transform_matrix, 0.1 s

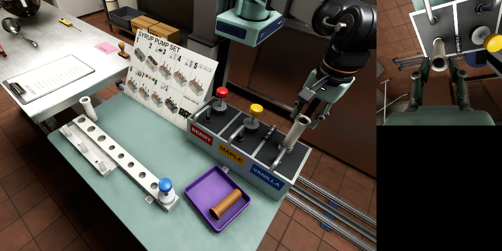R 500 -563 264, 0 0 -100, -98 18 0, 38. Base. Camera 497 -1040 634, -42 52 -75, 76 65 2
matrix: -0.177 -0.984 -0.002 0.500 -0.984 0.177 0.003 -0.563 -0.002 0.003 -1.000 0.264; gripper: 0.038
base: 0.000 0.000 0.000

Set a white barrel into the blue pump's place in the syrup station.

matrix: -0.177 -0.984 -0.002 0.500 -0.984 0.177 0.002 -0.563 -0.002 0.002 -1.000 0.235; gripper: 0.031
